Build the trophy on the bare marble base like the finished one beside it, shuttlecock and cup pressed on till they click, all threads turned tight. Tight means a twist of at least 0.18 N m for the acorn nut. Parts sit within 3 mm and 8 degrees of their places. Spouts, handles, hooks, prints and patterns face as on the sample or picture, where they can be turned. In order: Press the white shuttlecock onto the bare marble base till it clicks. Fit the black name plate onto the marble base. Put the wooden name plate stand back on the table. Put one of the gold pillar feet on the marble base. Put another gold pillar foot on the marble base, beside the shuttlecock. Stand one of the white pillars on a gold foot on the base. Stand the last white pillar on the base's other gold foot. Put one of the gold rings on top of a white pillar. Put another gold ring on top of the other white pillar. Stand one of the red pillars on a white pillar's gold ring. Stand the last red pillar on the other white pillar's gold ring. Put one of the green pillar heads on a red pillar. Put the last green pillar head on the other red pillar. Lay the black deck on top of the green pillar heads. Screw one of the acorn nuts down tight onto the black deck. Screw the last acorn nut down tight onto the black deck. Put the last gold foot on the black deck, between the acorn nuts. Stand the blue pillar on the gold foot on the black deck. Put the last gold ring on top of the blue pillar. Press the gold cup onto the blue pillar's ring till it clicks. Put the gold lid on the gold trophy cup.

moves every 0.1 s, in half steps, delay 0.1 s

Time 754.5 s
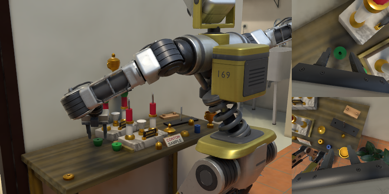C514 R573583632460591514533500594040e659510599 L447622576500595531600500501055e448561488

L499526498
L499520498
L500514500
L500508500
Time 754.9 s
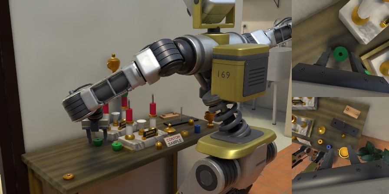C514 R573583632460591514533500594040e659510599 L447628576500595531600500501055e449563488

hold
hold
L500500500500500500460
L500500500500500500460
L500500500500500500460
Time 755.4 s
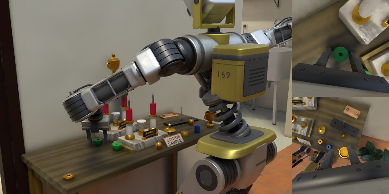C514 R573583632460591514533500594040e659510599 L447629576500595531600500501054e449563488

L500500500500500500490
L500500500500500500490
L500500500500500500490
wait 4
L501480502
L503456501
L508430498
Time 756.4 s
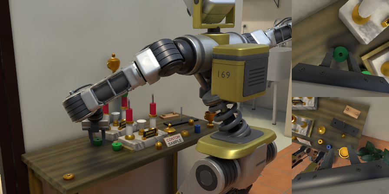C514 R573583632460591514533500594040e659510599 L447627576500595531600500501039e449563488

L516412495
L526398496
L534396494
L540396492
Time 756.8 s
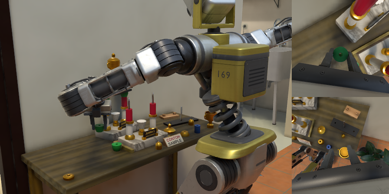C514 R573583632460591514533500594040e659510599 L451609575499595531600500501039e446557486

L546398491e486462508
L550400490
L553404491
L562414495
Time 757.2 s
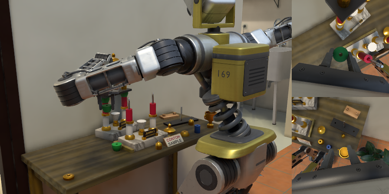C514 R573582632460591514533500594040e659510599 L459590574499595531600500501039e443549488

L569428498
L573452505
L571474509
L552498508
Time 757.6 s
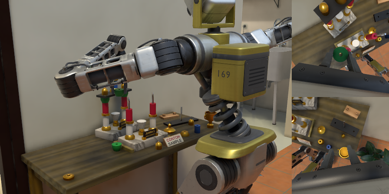C514 R573583632460591514533500594040e659510599 L474572573499595531600500501039e442545497

L529512506
R500500500 L513512502
L504506502
L501502502
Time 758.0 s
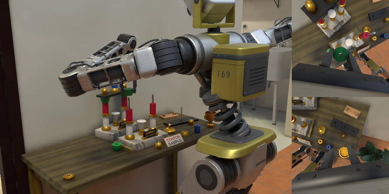C514 R573583632460591514533500594040e659510599 L482572574500595531600500501039e444546502

hold
hold
L499506498
L499512498
L499516498
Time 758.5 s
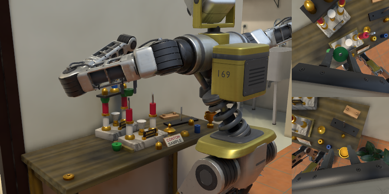C514 R573583632460591514533500594040e659510599 L482573574500595531600500501039e444547502

L500514500
L500516500
L500522500
L499532498
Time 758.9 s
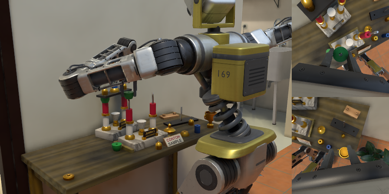C514 R573583632460591514533500594040e659510599 L482576574500595531600500501039e444548501

L500540500
L500538500
L498528501
L500520500
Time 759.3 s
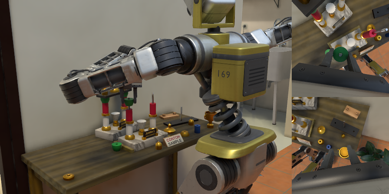C514 R573583632460591514533500594040e659510599 L482584574500595531600500501039e445552499

L500514500
L500508500
L500506500500498500514
hold
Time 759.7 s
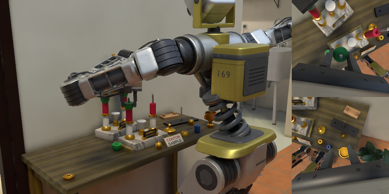C514 R573583632460591514533500594040e659510599 L482587574500595531600500501039e445553498

hold
L500500500
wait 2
L499484494500502500500
L499468487503506501500
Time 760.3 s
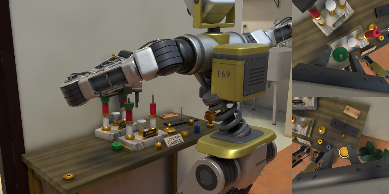C514 R573583632460591514533500594040e659510599 L482588574500595531600500502053e445553498

L498466480505510501500
L495480477507516500500
L492498472509524499500
L486520466511528498503
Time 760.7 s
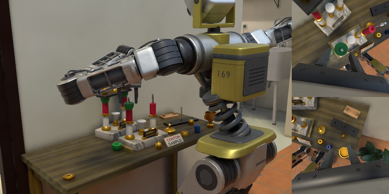C514 R573583632460591514533500594040e659510599 L482582571501594533600500496053e444551493

L479544469514532496500
L474562476516534495500
L474572483516534495500
L473574491516534495500
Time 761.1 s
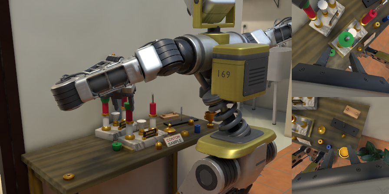C514 R573583632460591514533500594040e659510599 L477590564513590542596500472056e445551475

L476574496516534492500
L477574500516534492500
L479578501515532493500e507516496
L484580500510528494500
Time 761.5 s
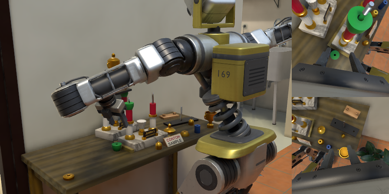C514 R573583632460591514533500594040e659510599 L473604563526585546587499451056e448553466

L489564502507518496500
L496546500504510500500
L500524500
L500508500500500500500
